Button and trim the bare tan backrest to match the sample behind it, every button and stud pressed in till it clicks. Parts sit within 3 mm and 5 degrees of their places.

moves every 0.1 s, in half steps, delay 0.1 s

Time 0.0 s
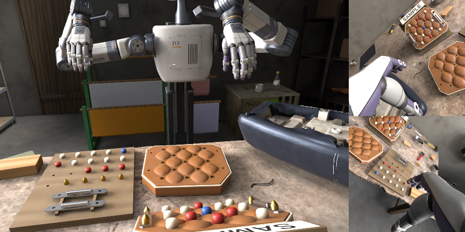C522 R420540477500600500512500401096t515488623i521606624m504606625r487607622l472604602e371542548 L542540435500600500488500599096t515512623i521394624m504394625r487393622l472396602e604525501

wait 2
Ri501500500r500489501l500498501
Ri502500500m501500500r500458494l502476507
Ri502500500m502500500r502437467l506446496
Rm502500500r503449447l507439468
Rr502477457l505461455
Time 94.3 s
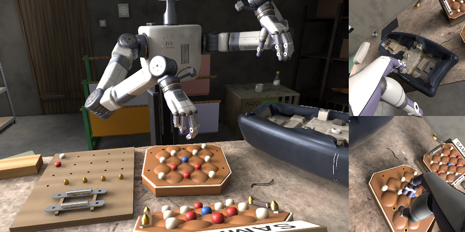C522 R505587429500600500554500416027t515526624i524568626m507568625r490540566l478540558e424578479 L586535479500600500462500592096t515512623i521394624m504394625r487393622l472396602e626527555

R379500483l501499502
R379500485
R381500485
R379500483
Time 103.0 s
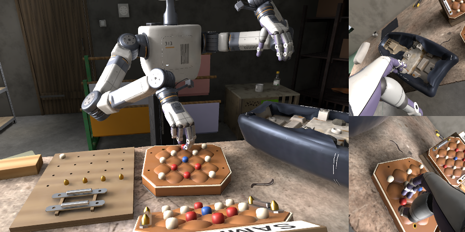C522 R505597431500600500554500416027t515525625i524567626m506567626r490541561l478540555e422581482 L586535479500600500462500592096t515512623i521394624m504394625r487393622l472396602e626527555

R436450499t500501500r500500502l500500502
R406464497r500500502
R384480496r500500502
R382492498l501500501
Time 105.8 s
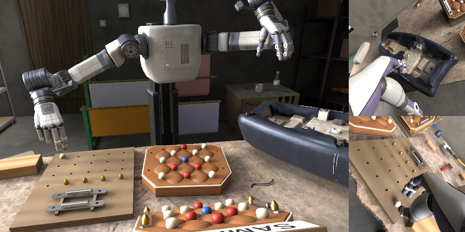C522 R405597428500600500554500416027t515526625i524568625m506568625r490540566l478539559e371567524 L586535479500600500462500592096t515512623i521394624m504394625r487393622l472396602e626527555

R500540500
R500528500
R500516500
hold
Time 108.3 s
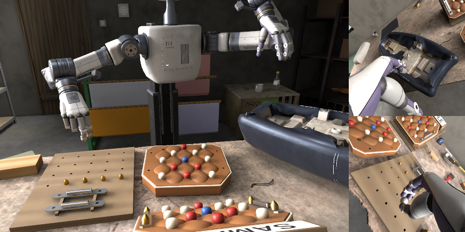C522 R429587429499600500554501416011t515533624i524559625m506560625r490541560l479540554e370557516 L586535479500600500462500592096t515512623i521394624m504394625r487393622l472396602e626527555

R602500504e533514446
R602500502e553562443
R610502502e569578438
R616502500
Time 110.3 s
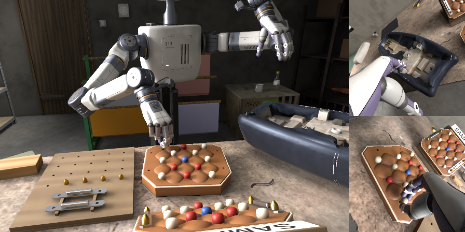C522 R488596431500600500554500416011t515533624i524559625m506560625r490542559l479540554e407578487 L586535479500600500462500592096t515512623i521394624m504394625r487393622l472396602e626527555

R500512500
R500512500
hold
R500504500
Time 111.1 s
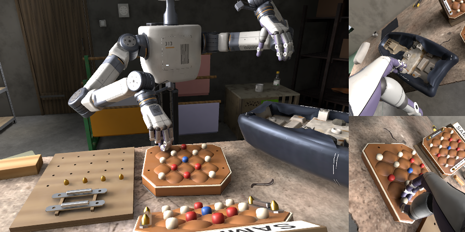C522 R488599431500600500554500416011t515533624i524559625m506560625r490542559l479540554e407579489 L586535479500600500462500592096t515512623i521394624m504394625r487393622l472396602e626527555

Rt500498500i500502500m500502500
Rt500496500i500505500m500505500
Rt500493500i500509500m500509500r500500502l500500501
Rt500495500i500510500m500507500r500499504l500500502
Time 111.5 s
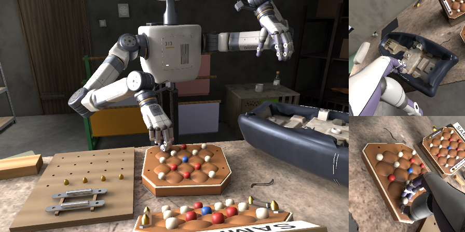C522 R488599431500600500554500416017t515530624i524561625m506563625r490542559l479540554e407579489 L586535479500600500462500592096t515512623i521394624m504394625r487393622l472396602e626527555

Ri500509500r500499505
Ri500507500r500499504l500500502
R500496500i500502500
R500486500i500498500m500503501r500500502l500500502
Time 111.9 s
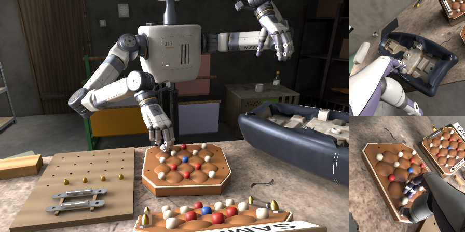C522 R488599431500600500554500416028t515526624i524571625m506567625r490540564l478540556e407579489 L586535479500600500462500592096t515512623i521394624m504394625r487393622l472396602e626527555

R500472498i500496500
R500464498m500499500
R500468500l500500501
Rl501499502
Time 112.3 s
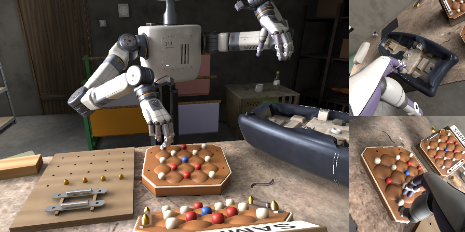C522 R488594431500600500554500416027t515526624i524568625m506569625r490541566l478540558e407578487 L586535479500600500462500592096t515512623i521394624m504394625r487393622l472396602e626527555

hold
R500500500
hold
R504498500t500505500i500496500m500495500
R524496499
R548496501i500496500m500495500
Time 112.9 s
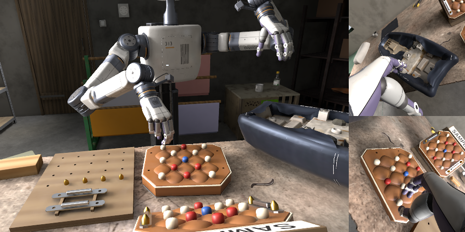C522 R488592431500600500554500416025t515527624i524567625m506567625r490540566l479539560e408577486 L586535479500600500462500592096t515512623i521394624m504394625r487393622l472396602e626527555

R578496500t500504500i500496500m500495500
R600496501t500504500i500496500m500495500
R614500502t500504500i500496500m500495500
R612504502t500504500i500496500m500495500
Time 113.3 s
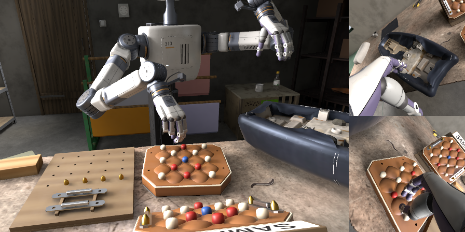C522 R502591431500600500554500416013t515532624i524561625m506560626r490540566l479539560e420579481 L586535479500600500462500592096t515512623i521394624m504394625r487393622l472396602e626527555

R592506503t500504500i500496500m500495500
R566506502t500504500i500495500m500494500
R536504500t500504500i500495500m500495500
R514502501t500504500i500495500
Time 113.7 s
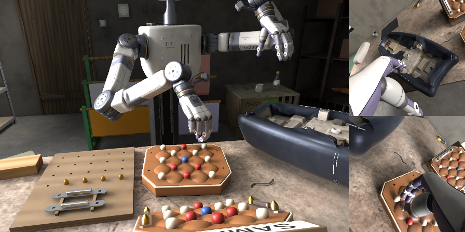C522 R520592431500600500554501416003t515537624i524556625m506554626r490540566l479539560e437579478 L586535479500600500462500592096t515512623i521394624m504394625r487393622l472396602e626527555

Rt500504500i500495500
Rt500502499i500499499m500498499
Rt500507498i499496499m500496498r500500498l500500498
R500504500t501513495i498494497m499494496r500500497l500500497
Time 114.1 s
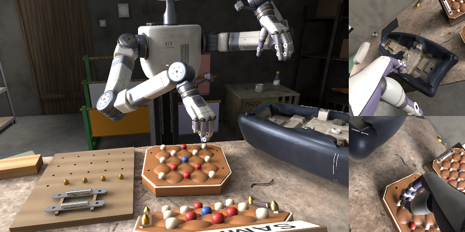C522 R522593431500600500554500416000t515541624i524551625m506550626r490540566l479539560e438580478 L586535479500600500462500592096t515512623i521394624m504394625r487393622l472396602e626527555

R502512500t500505499i499498500m500498499l501500497
R502522500t500503499r500500497l500500497
R502528500r499500497
R500528500i500498499l500501498
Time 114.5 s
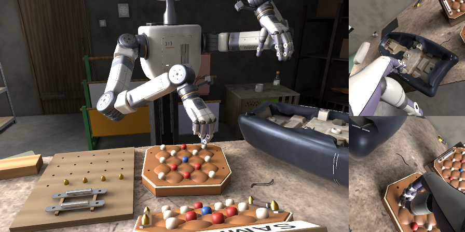C522 R523595431500600500554500416000t515542624i523551626m507550625r491540562l479539556e438580478 L586535479500600500462500592096t515512623i521394624m504394625r487393622l472396602e626527555

R500526502r500501499l500501499
R500526502t500508498i500497499m499496500
Rr500501500
R500510502
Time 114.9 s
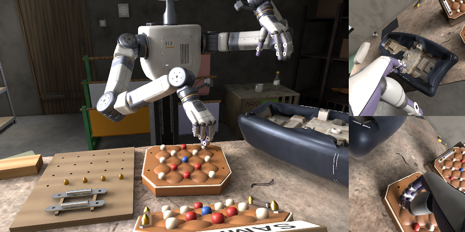C522 R523596431501600499554499416000t515541624i524550625m506547624r490541561l479540555e438581479 L585534479500600500462500592096t515512623i521394624m504394625r487393622l472396602e626527555

R500484502
R480470499t500506498m500501500
R446470497l500500501
R420486500t500507498r500500501
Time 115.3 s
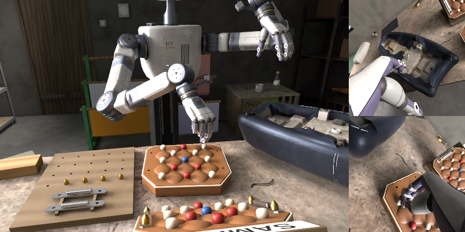C522 R521593431500600500554500416000t515542624i524550625m506549625r490541561l479540555e438580478 L586535478500600500462500592096t515512623i521394624m504394625r487393622l472396602e626527555

R420498500t501509497i499496498m500497498r499500500
R440508499t501511496i498495498m500496498r500500498l501500499e441496513
R466518498t501511496m500495498l501501498
R486524499t501513495i498494497m500495497r500501497
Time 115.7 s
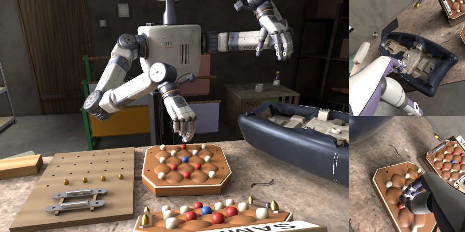C522 R506593431500600500554500416000t516543624i524551625m506549625r490541560l479540555e425580480 L585534479500600500462500592096t515512623i521394624m504394625r487393622l472396602e626527555

R498526500t500508497i499495498m500496498r500501497l500501498
R498526500t500502499i500498499m500500499l500500498
R498526500m499500500r499500500l500499500
R500526500t500508497i498496498m500498499r500500502
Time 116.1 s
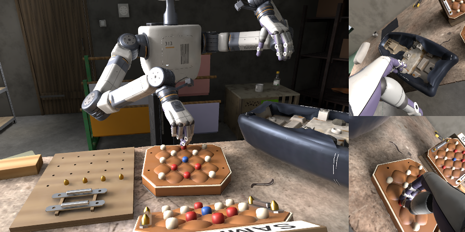C522 R506596431501600499554499416000t516543624i524551625m506549624r490542557l478541552e422581482 L586534479500600500462500592096t515512623i521394624m504394625r487393622l472396602e626527555

Rt501513495i498493497m500495498r500500501
R500510498m500495498r500501499l500501499
R500486498r500501498
R482470497r500501498
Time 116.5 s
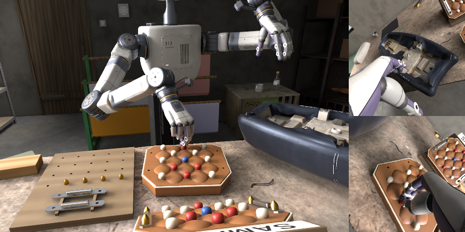C522 R505596431500600500554500416000t516544623i524551625m507549624r490542558l478541552e422581482 L586535479500600500462500592096t515512623i521394624m504394625r487393622l472396602e626527555

R446468497t500510496i498494498m499496498l500500499
R420484500t501512496m499495498
R420500500t501512495r500500499
R442510499i497493497
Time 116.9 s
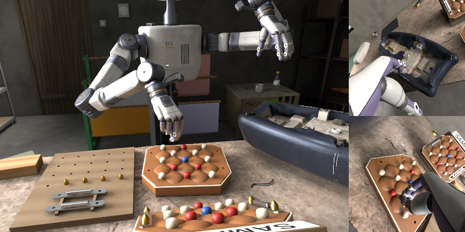C522 R495592431500600500554500416000t516544624i524551625m506549624r490543556l478541551e415578483 L586535479500600500462500592096t515512623i521394624m504394625r487393622l472396602e626527555

R466518498m500495497
R486522499
R496526500t500509497i499495498m500497498r500501499l500501499
R500526500t500502499i500499499m499500500
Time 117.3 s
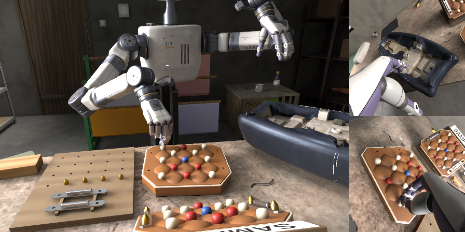C522 R489595431500600500554500416000t516544623i523551625m507548624r490543556l478541551e407578487 L586535479500600500462500592096t515512623i521394624m504394625r487393622l472396602e626527555

R500524500m499501500r500499501l501500501
R500526498t500506498i499496499m499498500r500498503l501499503
Rt501512496i498493498m500496498r500499502l501499502
R500510498i498492497m500495498
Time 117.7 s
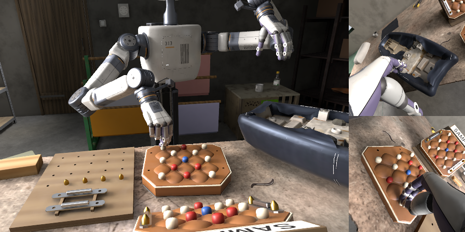C522 R489596431501600499554499416000t516544623i524551625m505549624r490542558l478541552e407579488 L586534479500600500462500592096t515512623i521394624m504394625r487393622l472396602e626527555

R500486498r500501499l500500499
R500472496r500501498
R500474498l500501499
hold
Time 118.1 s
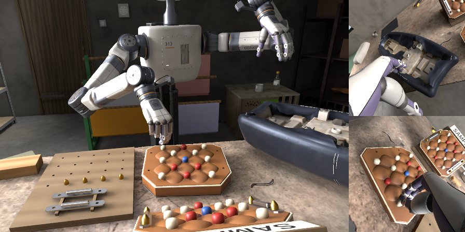C522 R489593430500600500554500416000t516545623i525551625m506549624r490543557l478541552e408578487 L586535478500600500462500592096t515512623i521394624m504394625r487393622l472396602e626527555

hold
R500500500
hold
hold
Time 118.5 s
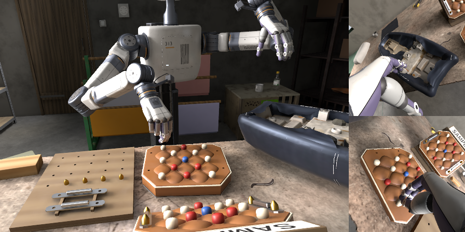C522 R489593431500600500554500416000t516545623i525551625m506549624r490543556l478542551e408577486 L586535479500600500462500592096t515512623i521394624m504394625r487393622l472396602e626527555

R519496479t500504499i498497499m500499500r499501498l500501498
R536494460t499501499i499499499m500500501r499500500l501500500
R545498450i499499500r500499502l501499502
R536506458r500498504l501498503
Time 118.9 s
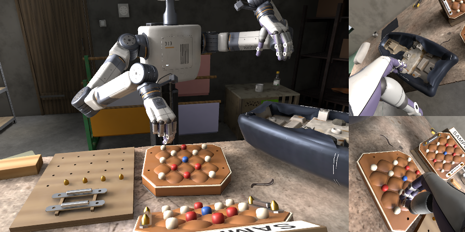C522 R493592426500600500554500416000t516543624i524551625m506549625r490543555l478542551e412577484 L586535479500600500462500592096t515512623i521394624m504394625r487393622l472396602e626527555

R523514473t500502499m500500499l501498503
R511518487r500499502
R502522496
R500526500i499498499r500500501l500500501
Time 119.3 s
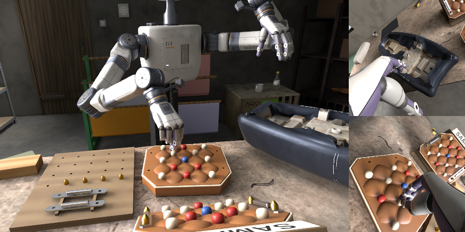C522 R497595421500600500554500416000t516543623i524552626m506549625r490541559l479540554e419578481 L586535479500600500462500592096t515512623i521394624m504394625r487393622l472396602e626527555

R502526500
R500526500t500505499i499497499m500496500r500500501
Rt500507498i499496499m500498500
R500520500t500508497i499495498m500498499r500500499
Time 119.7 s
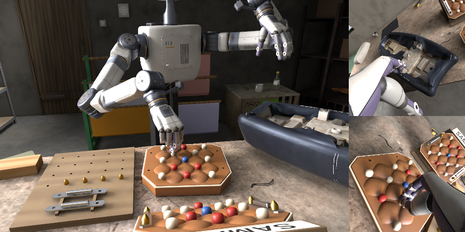C522 R497596421501600499554499416000t516543624i524551626m506548624r490541560l478540555e418579482 L585534479500600500462500592096t515512623i521394624m504394625r487393622l472396602e626527555

R500498500t500510497i498494498m500498499l500501499
R506476498m500497499r500501498l500501498
R538468498t501511496i498494497m500496498r500501498
R570476502t501510496r500501498l501501498
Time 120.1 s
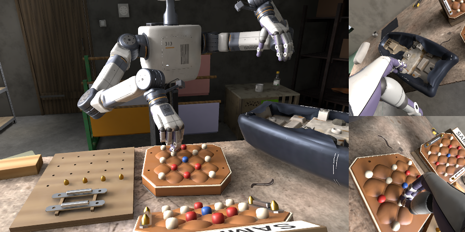C522 R498594420500600500554500416000t516544624i524551626m506549625r490542559l478541553e419578481 L586535478500600500462500592096t515512623i521394624m504394625r487393622l472396602e626527555

R582494506
R570504504t501512495i498493497m499495497
R546512501r500501499l500500499
R522520499
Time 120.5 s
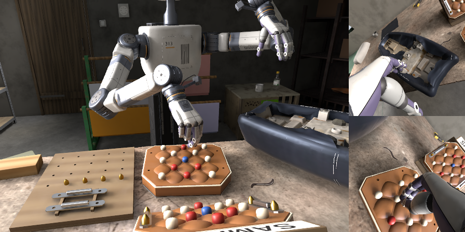C522 R512593421500600500554500416000t516545623i524551625m506548624r490542557l479542552e431578477 L586535479500600500462500592096t515512623i521394624m504394625r487393622l472396602e626527555

R508524500t500508497i498494498m500497498r500501498l500501498
R502526500t499501500i500498500m500501501l500500499
R500524500t499500499r500499501l500499501
R500528500t500503499i499496499m500499500r500498503l501498503
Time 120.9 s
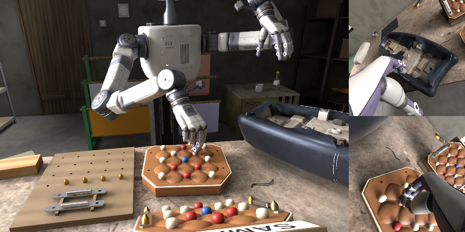C522 R514596421500600500554500416000t516544624i524552626m505549624r490543556l478542550e433579478 L585534479500600500462500592096t515512623i521394624m504394625r487393622l472396602e626527555

Rt500509496i498494497m500497498l501499503
R500520500t501513496i497492497m500495498r499500500l500500501
R500498500i498493497l500501499
R502476494r500501498
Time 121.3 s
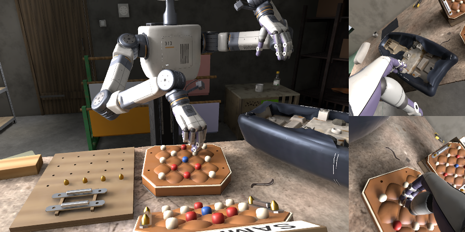C522 R514596421500600499554499416000t515545623i524551626m505548624r490542558l478541553e433579478 L585534479500600500462500592096t515512623i521394624m504394625r487393622l472396602e626527555

R519470477t501510496i498493497m500496498l500501499
R534476462t501509497i498494498
R540492456
R536502460
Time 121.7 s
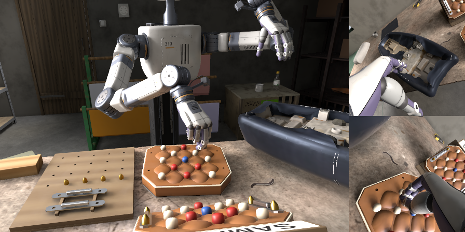C522 R518592416500600500554500416000t516545624i524552626m506548625r490543557l478542552e438576476 L586535479500600500462500592096t515512623i521394624m504394625r487393622l472396602e626527555

R526514471t500507497i498494497m500497498
R513520485t500506497r500500501l501499501
R502524496t500505498i499495498m500498499r499500500l501500500
R500526500t500501499i500498499m499500500e494506504
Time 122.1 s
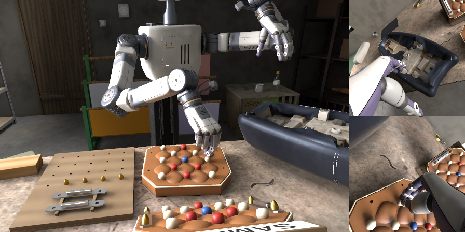C522 R523595411500600501554501416000t516544624i524551625m506549624r490543557l478541552e444574474 L586535478500600500462500592096t515512623i521394624m504394625r487393622l472396602e626527555

R500526500r500499501l500500501
R500526500t500504498i499497499r500499502l500499502
R500526498t500510497i498494498m501497499
R500520498t501513496i497492497m501495498r500501500l501500500
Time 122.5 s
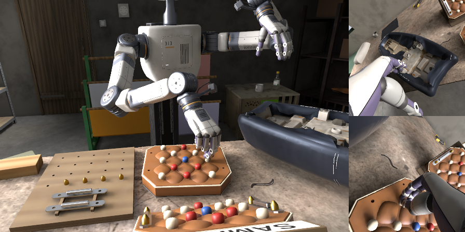C522 R523596412501600499554499416000t515544623i524551625m505548624r490542559l478541553e444575474 L585534479500600500462500592096t515512623i521394624m504394625r487393622l472396602e626527555

R500498498r500501498l501501498
R500476498
R500472498t500509497i498494498m499496498
Rt500508497m499497498
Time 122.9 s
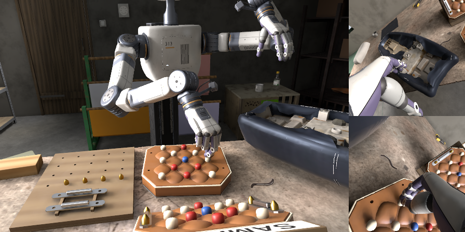C522 R523594411500600500554500416000t516545624i524551626m507548624r490542557l479542552e444574474 L586535478500600500462500592096t515512623i521394624m504394625r487393622l472396602e626527555

hold
hold
Rl500500501
Rt500509496
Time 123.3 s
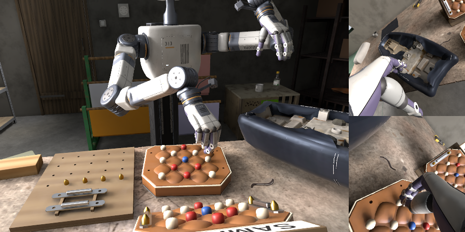C522 R523593411500600500554500416000t516545624i524552626m506549624r490542557l479542552e444573473 L586535479500600500462500592096t515512623i521394624m504394625r487393622l472396602e626527555

hold
Rt500501499i500497499m499500500r500501499l500500499
R494498500t500500499i500498499m500501500r500500501l501499500
R464498498r500499502l501499501
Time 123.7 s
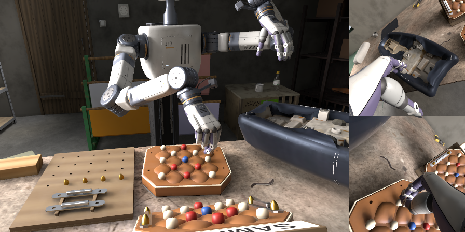C522 R523593411500600500554500416000t516544623i524552626m506549624r490543557l478542552e444573473 L586535479500600500462500592096t515512623i521394624m504394625r487393622l472396602e626527555

R432496496r500499503l501499502
R418500498r500499502l500500502
R430504498m499500500
R456512500r500500501l500500501
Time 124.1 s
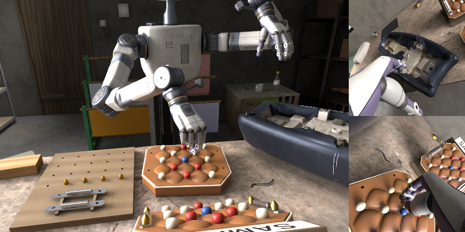C522 R511592411500600500554500416000t516544623i525552626m506549624r490542560l478541554e435574475 L586535479500600500462500592096t515512623i521394624m504394625r487393622l472396602e626527555

R478520499
R492526500
R498528500
R500524500
